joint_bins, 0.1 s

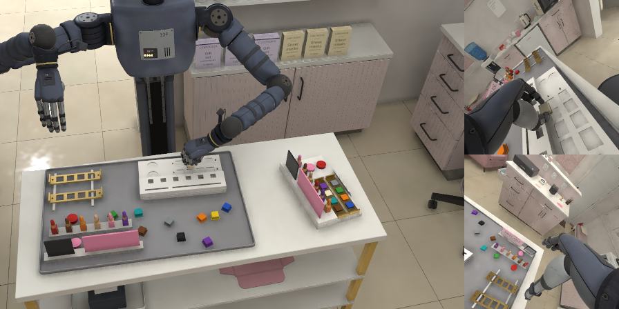R joints 91 66 -53 110 -102 98 -141, 502 -325 409, 0 0 -100, 100 0 0, 96, tips 15 -12 123, 21 106 124, 4 106 125, -13 107 122, -28 104 102. L joints 46 40 -58 102 93 -65 -49, 441 67 76, -5 -14 -99, 7 99 -15, 8, tips 15 -32 124, 15 -66 125, 6 -45 63, -10 -42 57, -22 -41 51. Torso joints 758. Base. Camera 1764 -155 1468, -68 19 -71, 22 97 5

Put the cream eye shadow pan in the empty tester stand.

128 128 128 128 128 128 128 255 128 128 128 128 128 128 128 128 128 128 128 128 128 128 128 126 127 127 126 127 129 126 0 128 128 128 128 128 128 128 128 128 128 128 128 128 128 128 128 128 128 128
